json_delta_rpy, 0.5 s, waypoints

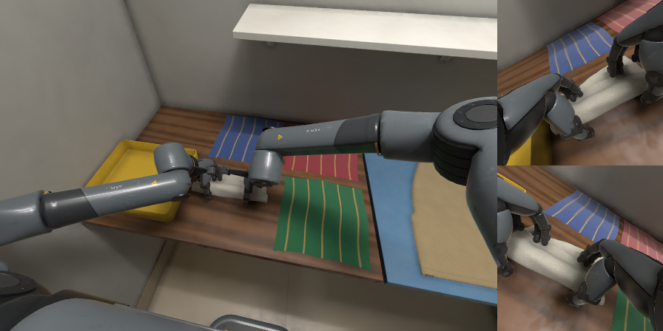R 512 94 28, -17 19 -97, 98 2 -17, 68, tips 17 5 123, 27 89 125, 6 89 125, -13 41 66. L 504 209 26, -16 -22 -96, -99 -3 17, 67, tips 16 -5 124, 27 -89 124, 6 -89 124, -13 -40 66. Base. Head 11 50. Camera 125 15 628, 62 13 -77, 20 -98 0

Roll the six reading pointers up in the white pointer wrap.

{"right": {"position": {"x": -1.3, "y": -0.2, "z": -1.1}, "rotation": {"roll": 0.1, "pitch": -3.0, "yaw": 0.0}, "thumb": {"thumb_x": 0.1, "thumb_y": 0.1, "thumb_z": 0.0}, "index": {"index_x": 0.0, "index_y": -0.2, "index_z": -0.1}, "middle": {"middle_x": 0.0, "middle_y": 0.2, "middle_z": 0.0}, "ring": {"ring_x": -0.4, "ring_y": -0.1, "ring_z": -0.7}}, "left": {"position": {"x": -0.7, "y": 0.1, "z": -2.2}, "rotation": {"roll": 0.5, "pitch": -2.5, "yaw": 0.5}, "thumb": {"thumb_x": 0.1, "thumb_y": -0.8, "thumb_z": 0.0}, "index": {"index_x": -0.3, "index_y": -0.2, "index_z": 0.0}, "middle": {"middle_x": 0.0, "middle_y": -0.4, "middle_z": 0.2}, "ring": {"ring_x": -0.2, "ring_y": 0.1, "ring_z": 0.0}}, "base": {"forward": -0.1, "left": 0.0, "turn_left": 0.0}}
